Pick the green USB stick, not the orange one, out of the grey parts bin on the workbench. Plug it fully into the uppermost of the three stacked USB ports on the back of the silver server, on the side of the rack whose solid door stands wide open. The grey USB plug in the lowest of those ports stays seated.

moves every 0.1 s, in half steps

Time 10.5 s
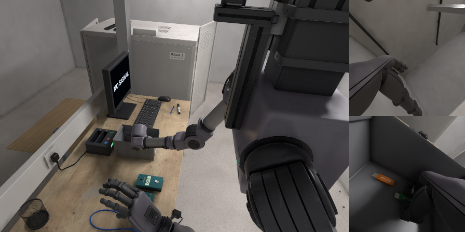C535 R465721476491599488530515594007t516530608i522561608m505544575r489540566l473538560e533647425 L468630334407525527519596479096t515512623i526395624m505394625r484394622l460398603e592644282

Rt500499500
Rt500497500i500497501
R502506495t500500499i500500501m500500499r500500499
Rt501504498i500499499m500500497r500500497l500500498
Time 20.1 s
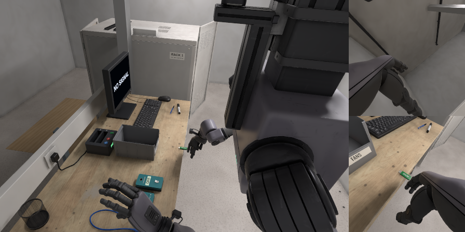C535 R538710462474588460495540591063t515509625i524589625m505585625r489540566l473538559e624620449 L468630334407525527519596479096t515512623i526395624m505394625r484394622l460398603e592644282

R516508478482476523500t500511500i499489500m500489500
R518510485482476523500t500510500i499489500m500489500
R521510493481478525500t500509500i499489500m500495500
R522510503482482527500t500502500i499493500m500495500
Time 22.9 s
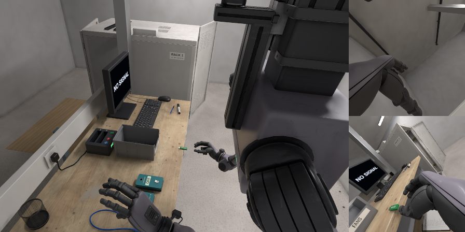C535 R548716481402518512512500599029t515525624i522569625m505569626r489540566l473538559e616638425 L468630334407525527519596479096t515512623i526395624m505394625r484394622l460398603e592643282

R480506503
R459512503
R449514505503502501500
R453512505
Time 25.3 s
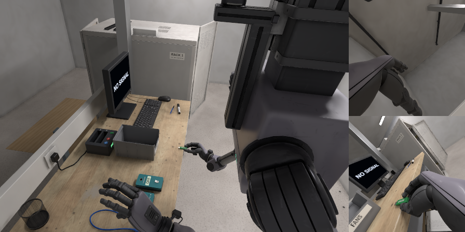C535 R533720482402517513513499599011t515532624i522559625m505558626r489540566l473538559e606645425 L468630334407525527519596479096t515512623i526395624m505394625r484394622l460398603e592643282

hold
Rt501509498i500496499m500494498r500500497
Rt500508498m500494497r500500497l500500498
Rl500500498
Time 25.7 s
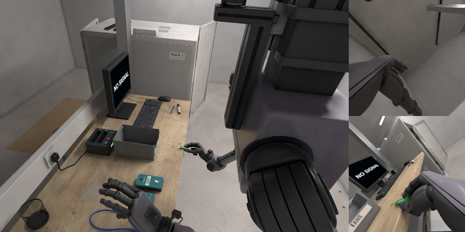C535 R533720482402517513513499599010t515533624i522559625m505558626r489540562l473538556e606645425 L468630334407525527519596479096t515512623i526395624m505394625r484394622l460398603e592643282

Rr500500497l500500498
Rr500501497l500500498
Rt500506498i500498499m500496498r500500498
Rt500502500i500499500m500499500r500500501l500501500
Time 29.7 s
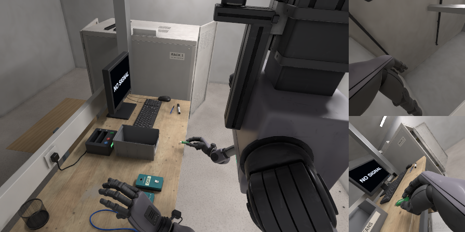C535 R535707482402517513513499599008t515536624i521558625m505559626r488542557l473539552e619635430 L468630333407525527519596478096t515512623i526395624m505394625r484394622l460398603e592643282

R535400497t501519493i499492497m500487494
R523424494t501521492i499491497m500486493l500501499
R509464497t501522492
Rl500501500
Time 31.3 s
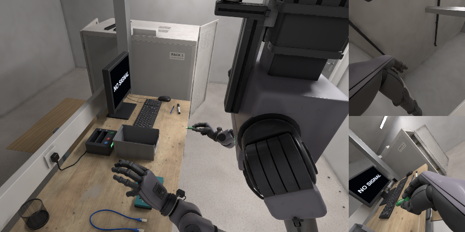C535 R544692499402517513513499599007t515536625i521556625m505559626r488543556l472540551e633621456 L471630351407525527519596478096t515512623i526395624m505394625r484394622l460398603e595643300

B498458500
Rt501521492i500494498m500484492 B498455500
B498451500
B498447500
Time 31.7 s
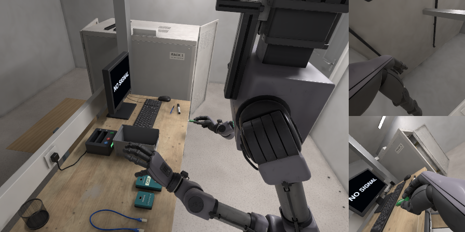C535 R548692521402517513513499599007t515536625i521557625m505559626r488543556l472540551e636621476 L476630374407525527519596478096t515512623i526395624m505394625r484394622l460398603e599643319

B498445500
B498442500
B498439500
B498436500
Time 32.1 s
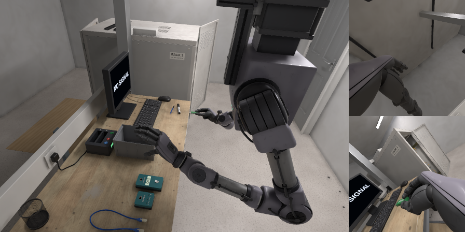C535 R553692547402517513513499599007t515536625i521557625m505559626r488543556l472540551e641621501 L480630399407525527519596479096t515512623i526395624m505394625r484394622l460398603e603643344

B498433500
B497431500
B497430500
B497427500
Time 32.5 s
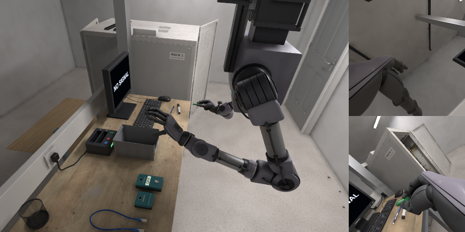C535 R559692576402517513513499599007t515536625i521557625m505559626r488543556l472540551e647621530 L486630429407525527519596478096t515512623i526395624m505394625r484394622l460398603e609643373

B498428500
B498427499
B497425499
Rt501520492m500483491 B497425500
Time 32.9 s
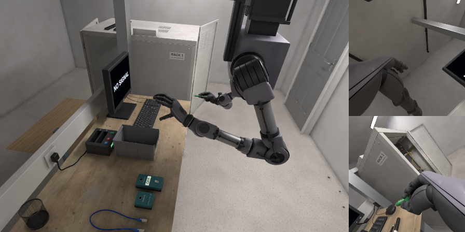C535 R565692608402517513513499599007t515536625i521557625m505559626r488543556l472540551e653621561 L492630460407525527519596478096t515512623i526395624m505394625r484394622l460398603e615643405

B497424500
B498425500
B498425500
B497425500
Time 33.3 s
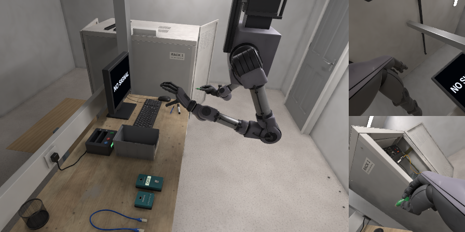C535 R571692641402517513513499599007t515536624i521557625m505559626r488543556l472540551e659621594 L498630493407525527519596479096t515512623i526395624m505394625r484394622l460398603e621643437

B497426500
B497427500
B498428500
B498430500
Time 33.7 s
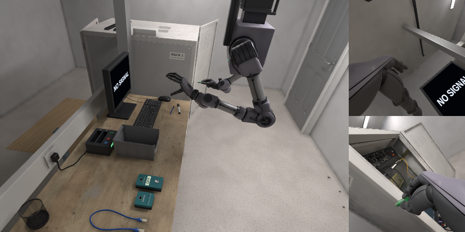C535 R576692668402517513513499599007t515536624i521557625m505559626r488543556l472540551e665621625 L503630520407525527519596479096t515512623i526395624m505394625r484394622l460398603e627643468

B498431500
B497435500
B497436500
B498439500
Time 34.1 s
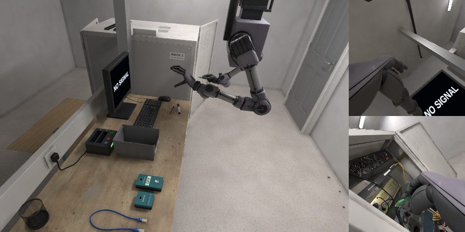C535 R582692700402517513513499599007t515536624i521556625m505559626r488543556l472540551e671621653 L510630552407525527519596479096t515512623i526395624m505394625r484394622l460398603e633643497

B498442500
B498445500
B498447500
B498450500
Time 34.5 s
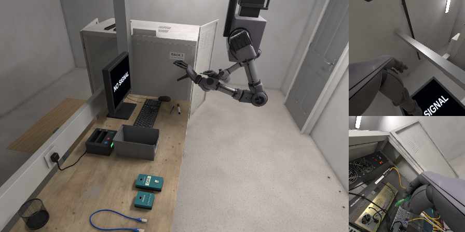C535 R587692723402517513513499599007t515536624i521556625m505559626r488543556l472540551e675621677 L514630575407525527519596478096t515512623i526395624m505394625r484394622l460398603e637643521

B498454500
B499459500
B499462500
B499465500
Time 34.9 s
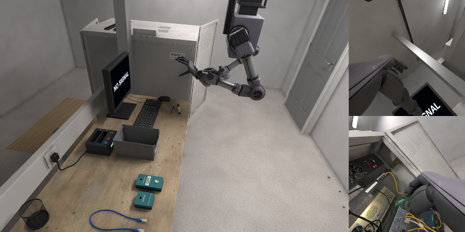C535 R589692738402517513513499599007t515536624i521556625m505559626r488543556l472540551e679621695 L517630591407525527519596478096t515512623i526395624m505394625r484394622l460398603e641643539

Rt500520493i500495498m500483490 B499471500
B499475500
B499479500
B499483500
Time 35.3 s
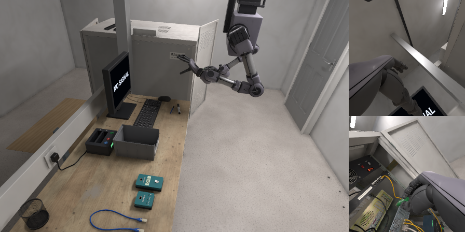C535 R592692751402517513513499599007t515535625i521556624m505558625r488543556l472540551e681621707 L519630603407525527519596479096t515512623i526395624m505394625r484394622l460398603e643643550

B500488500
B500492500
hold
hold
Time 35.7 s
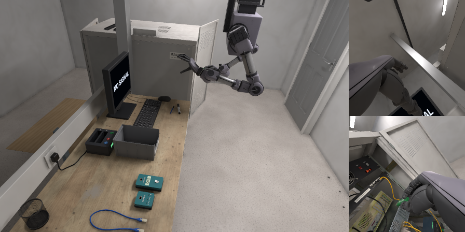C535 R592692754402517513513499599007t515535625i521556624m505558625r488543556l472540551e681621711 L520630606407525527519596479096t515512623i526395624m505394625r484394622l460398603e644643554

hold
hold
hold
R500502500 L500502500
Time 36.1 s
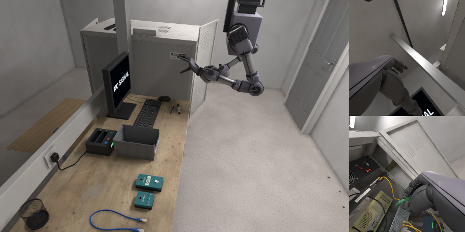C535 R592692753402517513513499599007t515535625i521556624m505558625r488543556l472540551e681621710 L520630606407525527519596478096t515512623i526395624m505394625r484394622l460398603e643643554

R500508500e500508500 L500508500e500508500
R500516500e501516502 L500516500e500516500
R500524500e501524502 L500524500e499526498
R500534500e500534500 L500532500e500534500
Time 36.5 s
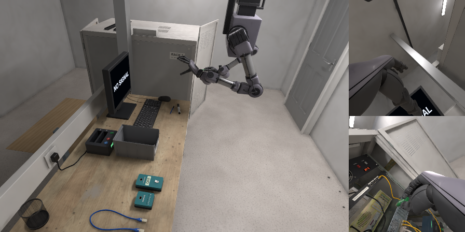C535 R592695753402517513513499599007t515535625i521556624m505558625r488543556l472540551e681624710 L520633606407525527519596479096t515512623i526395624m505394625r484394622l460398603e644647554

R500544500e499544498 L500544500e501540502
R500548500e498548494 L500550500e504542505
R500550500e498550494 L500552500e504542505
R500548500e499548496 L499548498e501544502
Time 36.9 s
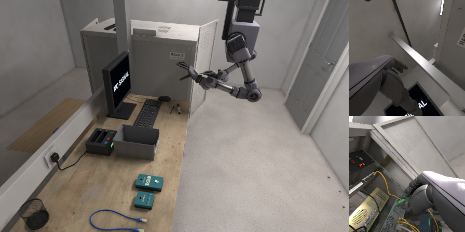C535 R592707753402517513513499599007t515535625i521556624m505558625r488543556l472540551e681635709 L520645606407525527520596478096t515512623i526395624m505394625r484394622l460398603e644656555

R500546500e499544498 L501546497e499542498
R500548500e499548498 L501548497e499544498
R500546500e499544498 L501546497e499544498
R500544500e500542500 L500544500e499544498
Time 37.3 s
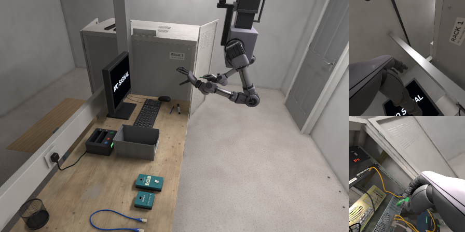C535 R592717753402517513513499599007t515535625i521556624m505558625r488543556l472540551e681645709 L520655606407526527520596478096t515512623i526395624m505394625r484394622l460398603e644666555

R500542500e500542500 L500544500e499544498
R500542500e500542500 L499544498e499544498
R500546500e500544500 L499546498e499544498
R500544500e500544500 L499544498e499544498
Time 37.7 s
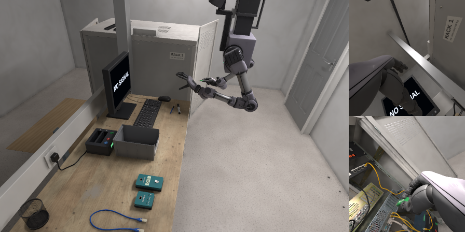C535 R592727753402517513513499599007t515535625i521556624m505558625r488543556l472540551e681655709 L520665606407525527520596478096t515512623i526395624m505394625r484394622l460398603e644676555

R500548500e499546498 L502548499e500544500
R500546500e500546500 L502546499e499544498
R502544499e500544500 L499546498e499544498
R500544500e500544500 L499546498e499544498
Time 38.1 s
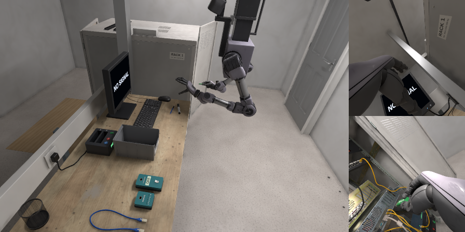C535 R592737753402517513513499599007t515535625i521556624m505558625r488543556l472540551e681665709 L520675606407525527520596478096t515512623i526395624m505394625r484394622l460398603e644686555

R500544500e500544500 L500544500e499544498
R500546500e500544500 L502544499e499544498
R501546502t500521492i500497499e500544500 L499546498e499544498
R500546500e500544500 L499546498e499544498
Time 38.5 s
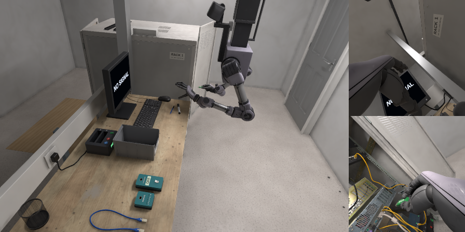C535 R592747753402517513513499599007t515535625i521556624m505558625r488543556l472540551e681675709 L520685606407525527520596478096t515512623i526395624m505394625r484394622l460398603e644696555

R500540500e501540504 L500540500e499544496
R500532500e504532507 L500532500e497542491
R500522500e502522506 L500524500e497530492
R500512500e501512502 L500512500e499514498
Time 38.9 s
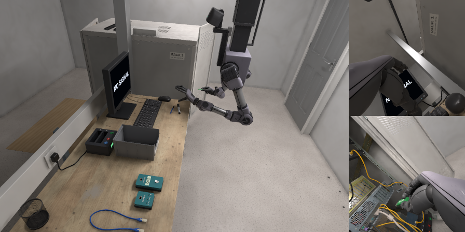C535 R592753753402517513513499599007t515535625i521556624m505558625r488543556l472540551e681682711 L520691606407525527519596479096t515512623i526395624m505394625r484394622l460398603e643704554

hold
L500502500
hold
hold
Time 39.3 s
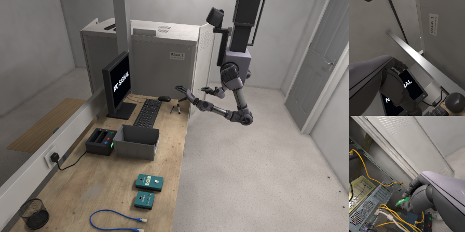C535 R592753753402517513513499599007t515535625i521556624m505558625r488543556l472540551e681682710 L520691606407525527519596479096t515512623i526395624m505394625r484394622l460398603e643705554

R480502496
R458504493503502501500
R431504490504504505500
R413506485504504505500
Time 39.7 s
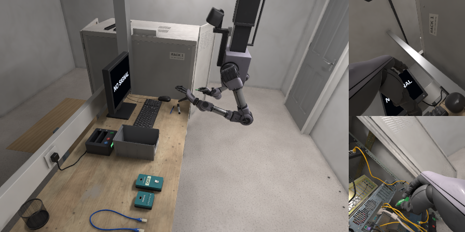C535 R581754752402515515515498599007t515535625i521556624m505558625r488543556l472540551e678688708 L520691606407525527519596479096t515512623i526395624m505394625r484394622l460398603e644705554

R408506485504504505500
R409508487506504504500
R411508488506504504500
R412508490
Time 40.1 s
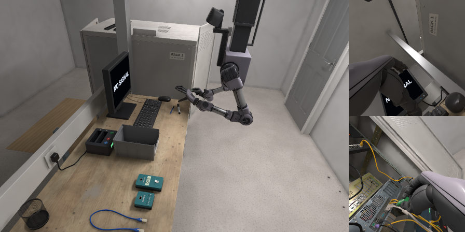C535 R564755749402511518518495598007t515535625i521556624m505558625r488543556l472540551e665701701 L520691606407525527519596478096t515512623i526395624m505394625r484394622l460398603e644705554

R414510496501502502500
R419512498
R420512500
R426512500
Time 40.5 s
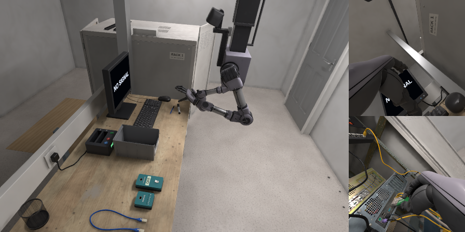C535 R544758748402510519519495598007t515535625i521556624m505558625r488543556l472540551e651709698 L520691606407525527519596478096t515512623i526395624m505394625r484394622l460398603e644705554

R441510501502500499500
R458508502
R479504501
hold
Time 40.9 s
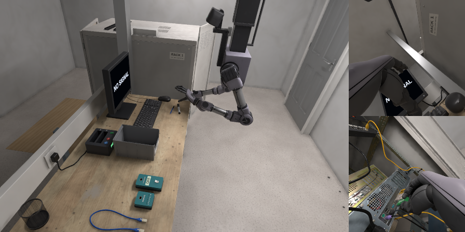C535 R536759749402509519519494598007t515535625i521556624m505558625r488543556l472540551e642712696 L520691606407525527519596478096t515512623i526395624m505394625r484394622l460398603e644705554

hold
hold
hold
hold
